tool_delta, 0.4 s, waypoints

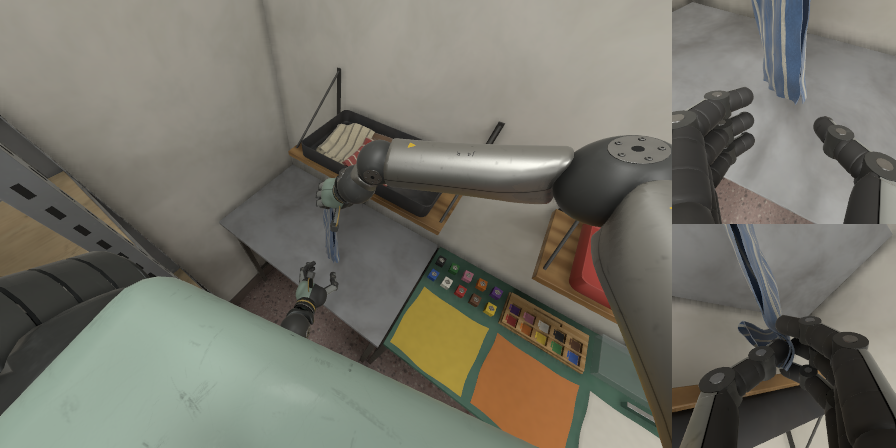R -16 534 470, -25 80 55, -96 -27 -4, 0, tips 0 -5 143, 23 3 144, 0 12 148, -23 2 144. L -47 759 339, 24 45 86, 96 2 -28, 53, tips 0 36 145, 23 -35 147, 0 -35 147, -23 -34 147. Base. Head 23 54. Camera 913, 0 81 58, 100 0 0

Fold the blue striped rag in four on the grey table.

R500500500t500508496i500499500m500490496r500500500 L505515533507503494501t500501500i500500500m500499500r500499500 B500500500 E499500
